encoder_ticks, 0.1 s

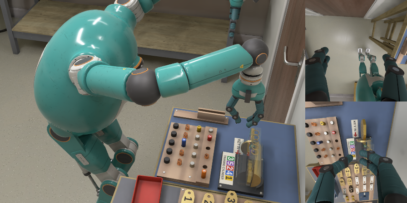R joints 135 71 -95 77 112 -96 35, 567 -281 171, 4 -1 -100, 100 -2 4, 14, tips 0 -16 145, 12 15 147, -12 15 147. L joints 129 72 -75 91 -67 106 -38, 495 223 203, 0 0 -100, 0 -100 0, 126, tips 0 75 145, 12 -74 147, -12 -74 147. Torso joints 415. Base. Camera 492 -1180 974, -17 74 -65, 98 22 0
3578,2851,969,2924,3328,952,2447,14,0,-16,145,12,15,147,-12,15,147,3517,2866,1191,3085,1290,3258,1613,126,0,75,145,12,-74,147,-12,-74,147,415,0,0,2048

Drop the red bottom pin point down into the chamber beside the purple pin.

3591,2894,965,3069,3348,981,2544,15,0,-16,145,12,16,147,-12,15,146,3520,2866,1192,3084,1290,3260,1613,126,0,75,145,12,-74,147,-12,-74,147,414,0,0,2048
